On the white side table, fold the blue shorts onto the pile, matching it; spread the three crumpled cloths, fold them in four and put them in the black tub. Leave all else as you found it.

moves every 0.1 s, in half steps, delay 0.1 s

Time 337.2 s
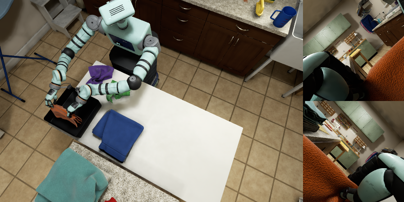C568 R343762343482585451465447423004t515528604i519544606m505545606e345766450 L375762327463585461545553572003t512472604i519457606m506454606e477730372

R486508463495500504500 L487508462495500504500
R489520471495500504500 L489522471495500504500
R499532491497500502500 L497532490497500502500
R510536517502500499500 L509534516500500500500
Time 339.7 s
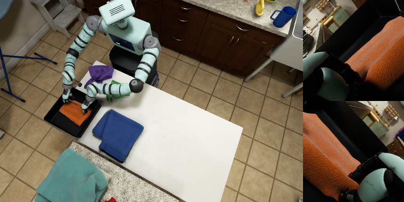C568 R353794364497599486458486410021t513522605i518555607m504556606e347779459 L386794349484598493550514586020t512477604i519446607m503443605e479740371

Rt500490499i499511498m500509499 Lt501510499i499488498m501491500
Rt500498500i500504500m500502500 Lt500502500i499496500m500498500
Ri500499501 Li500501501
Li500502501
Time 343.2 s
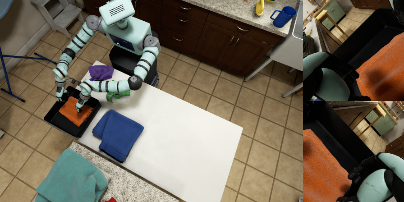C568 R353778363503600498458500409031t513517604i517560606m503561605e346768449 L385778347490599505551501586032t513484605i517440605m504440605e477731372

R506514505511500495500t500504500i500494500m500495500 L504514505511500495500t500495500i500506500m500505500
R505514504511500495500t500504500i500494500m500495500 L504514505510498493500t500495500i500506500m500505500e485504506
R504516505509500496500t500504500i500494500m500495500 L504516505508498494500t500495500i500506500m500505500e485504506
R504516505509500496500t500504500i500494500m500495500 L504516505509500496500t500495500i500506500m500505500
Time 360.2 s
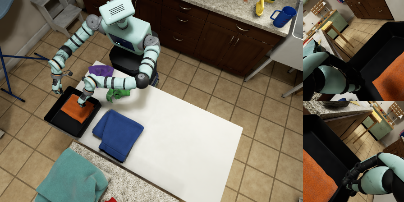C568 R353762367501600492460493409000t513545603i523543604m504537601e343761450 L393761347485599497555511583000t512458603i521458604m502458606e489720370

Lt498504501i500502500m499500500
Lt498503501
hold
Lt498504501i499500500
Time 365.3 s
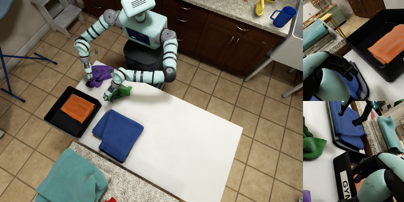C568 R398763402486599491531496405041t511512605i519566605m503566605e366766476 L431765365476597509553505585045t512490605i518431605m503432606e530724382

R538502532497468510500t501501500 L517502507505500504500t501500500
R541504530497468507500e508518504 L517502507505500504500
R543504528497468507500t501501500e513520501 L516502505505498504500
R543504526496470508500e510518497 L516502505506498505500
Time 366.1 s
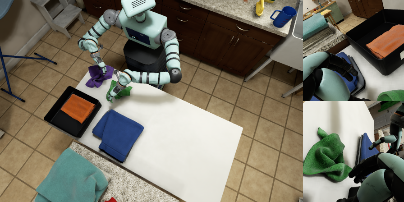C568 R415766413480595477570497429040t512513605i518566605m503566605e369772477 L438767367470594517552502585045t513490605i518432606m503432606e538726382

R537504517497478507500e511510492 L512500503504498502500
R533504515499480506500e511510492 L511500505504500502500
R528502514498482504500 L509500506504500502500
R517500510 L507500503
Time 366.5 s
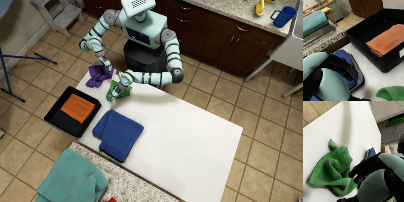C568 R423768416480594472581500441040t512513605i518566605m503566605e371774476 L440768368468593519551500586045t513490605i518432606m503432606e541726383

R506498505
R501498502500500500500
hold
R501496502
hold
B504500500
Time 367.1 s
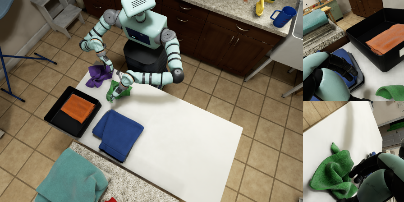C568 R423768416480594472581500441040t512513605i518566605m503566605e371774476 L440768367468593519551500586045t513490605i518432606m503432606e541726383

B515500500
B529501500
B540501500
B544500500
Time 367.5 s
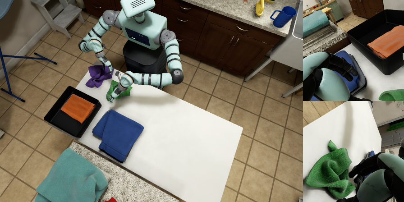C568 R420767409480594472581500441040t512513605i518566605m503566605e367774465 L437767361468593519551500586045t513490605i518432606m503432606e536727372

B541500501
L503490510498500501500 B531501501
B515501500
hold
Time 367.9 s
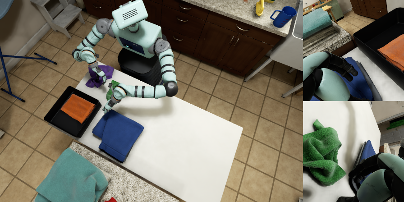C568 R412769393481594473581500441040t512513605i518566605m503566605e360773453 L429769344468593520551499586045t513490605i518432606m503432606e532726360

hold
hold
hold
hold
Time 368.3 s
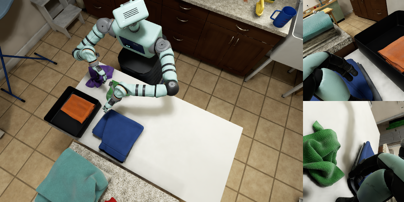C568 R414767395480594472581500441040t512513605i518566605m503566605e361774454 L430767346468593519551500586045t513490605i518432606m503432606e531726361

hold
hold
hold
hold
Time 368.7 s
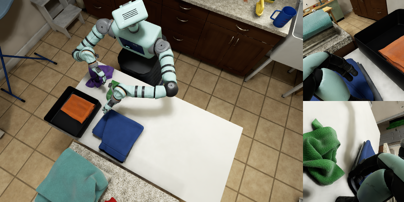C568 R413768394480594472581500441040t512513605i518566605m503566605e361774453 L430768345468593519551500586045t513490605i518432606m503432606e531726361

R489494485t501499500m500501500
R478492469502502499500t501493500i500506500m500506500
R471492464t500491500i500509500m500509500
R469492461502502499500e509502486
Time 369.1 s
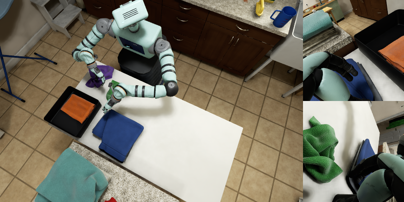C568 R410767390481594473580500441046t513510605i518568606m503569605e361773452 L430768345468593519551500586045t513490605i518432606m503432606e531726361

R466492456502504499500e513502481
R463492453e512498479
R462492448500504500500e514494478
R461494447502504499500e516492474
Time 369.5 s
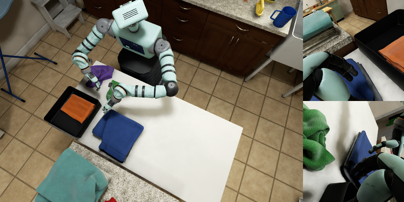C568 R402766379481595475579500439058t512504605i518575605m503575605e363772448 L430768345468593519551500586045t513490605i518432606m503432606e531726361

R460494445500504500500e516490471
R459496443500504500500e518490470
R457496440502504499500e520486466
R457496440502504499500e521482465
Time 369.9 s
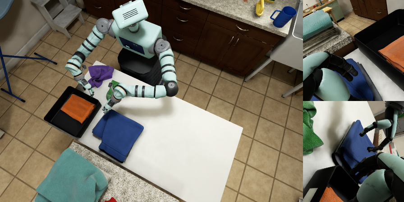C568 R393766366482596477578500437058t512504605i518575605m503575605e367769441 L430768345468593519551500586045t513490605i518432606m503432606e531726361

R456502436500506500500
R455508431500506500500
R455516434502506499500
R456522436502506499500
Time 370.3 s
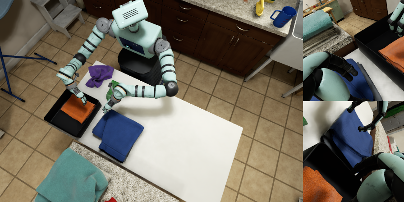C568 R383768351483596480575500434058t512504605i518575605m503575605e371763433 L430768345468593519551500586045t513490605i518432606m503432606e531726361

R462526444500506500500
R469528453500506500500
R477532468500504500500
R484534477498504501500
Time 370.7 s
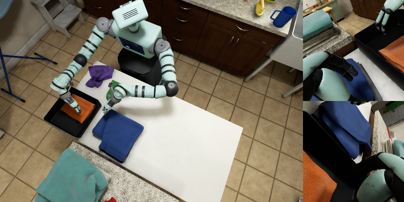C568 R375774339484597483573500432058t512504605i518575605m503575605e376757427 L430768345468593519551500586045t513490605i518432606m503432606e531726361

R488540484
R490546490
R495548496500500500500
R499542498
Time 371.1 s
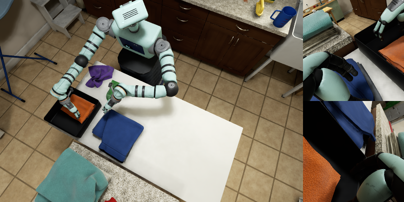C568 R372785336483597483572500431058t512504605i518575605m503575605e378758426 L430768345468593519551500586045t513490605i518432606m503432606e531726361

R501524502
R501506504
hold
hold
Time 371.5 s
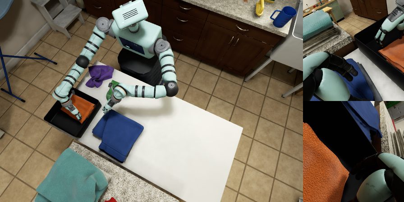C568 R372790335483597483572500431058t512504605i518575605m503575605e379759426 L430768345468593519551500586045t513490605i518432606m503432606e532726361

hold
hold
R499496506
R499494506
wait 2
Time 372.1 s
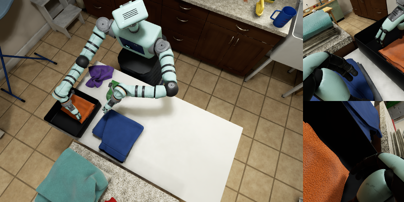C568 R372789335483597483572500431058t512504605i518575605m503575605e379759426 L430768345468593519551500586045t513490605i518432606m503432606e531726361

hold
R502504503500498500500
R502512503500496500500
R502516506500494500500
R502518506500494500500
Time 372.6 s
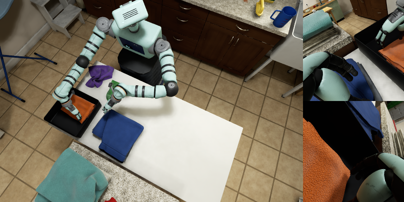C568 R372792335484597483574500433058t512504605i518575605m503575605e379760426 L430768345468593519551500586045t513490605i518432606m503432606e531726361

R504518505500494500500
R504518505498494501500
R504516505498494501500
R504512505500494500500t501503500i500497500m501498500
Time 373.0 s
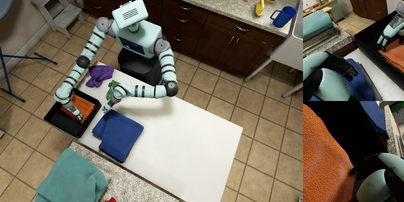C568 R372797336484597482577500436058t512504605i518575605m503575605e380761426 L430768345468593519551500586045t513490605i518432606m503432606e531726361

Rt501510500i500493500m501496500
R501504504t501517499i500488500m500494500
Rt501514499i500490500
Rt501509499m500495500
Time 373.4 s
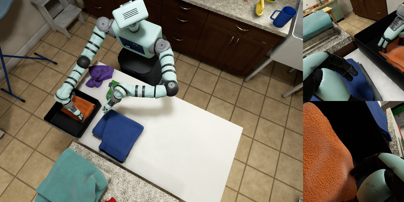C568 R373797336485597481578500437042t512514604i517568605m503569605e380760426 L430768346468593519551500586045t513490605i518432606m503432606e531726361

Ri500494499m500494499
R499504506t501506499i500492499m500493499
R497504507t502519495i500484497m500490498
R496504508t504532488i500476494m500487497
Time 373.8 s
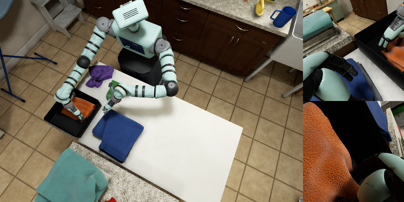C568 R372797336485597481578500437033t512517604i517563605m503563604e380760426 L430768346468593519551500586045t513490605i518432606m503432606e531726361

R493504507t505534486i500475492m501486497
R493502507t504527487i500479492m501488497
R494502509t504525488i500480493m500490498
R494502509t503525487i500478492m500489497
